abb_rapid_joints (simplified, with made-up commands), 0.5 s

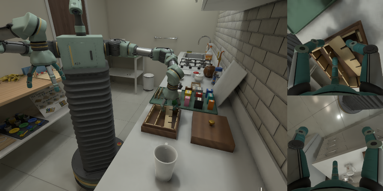R joints 103 32 -80 110 -119 127 125, 436 -122 283, 0 0 -100, 0 100 0, 142, tips 0 -82 147, 71 41 147, -71 41 147. L joints 77 66 -86 85 -131 117 36, 430 482 66, -24 2 -97, 55 83 -11, 64, tips 0 40 146, 35 -20 147, -34 -20 147. Torso joints 462. Base. Camera 1149 115 533, -86 25 -44, 27 96 1
T_ROB_R: MoveAbsJ [102.9,32.0,-79.9,109.6,-119.1,127.4,124.9], v10, fine, tool0;
T_ROB_R: g_MoveTo 142.1;
T_ROB_R: Set_thumb [0.0,-81.8,146.7];
T_ROB_R: Set_index [70.7,40.8,146.7];
T_ROB_R: Set_middle [-70.7,40.8,146.7];
T_ROB_L: MoveAbsJ [77.2,66.1,-86.0,85.4,-130.5,116.8,36.2], v10, fine, tool0;
T_ROB_L: g_MoveTo 63.5;
T_ROB_L: Set_thumb [0.0,39.9,146.5];
T_ROB_L: Set_index [34.5,-19.8,146.8];
T_ROB_L: Set_middle [-34.2,-19.9,147.0];
Set_torso [461.8];
Set_base [0.0,0.0,0.0];

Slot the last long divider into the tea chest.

T_ROB_R: MoveAbsJ [102.9,31.9,-79.9,109.6,-119.1,127.5,125.0], v10, fine, tool0;
T_ROB_L: MoveAbsJ [76.6,59.8,-85.2,83.1,-135.8,115.3,47.1], v100, fine, tool0;
T_ROB_L: g_MoveTo 63.6;
T_ROB_L: Set_index [34.5,-19.9,146.7];
T_ROB_L: Set_middle [-34.3,-20.1,147.0];
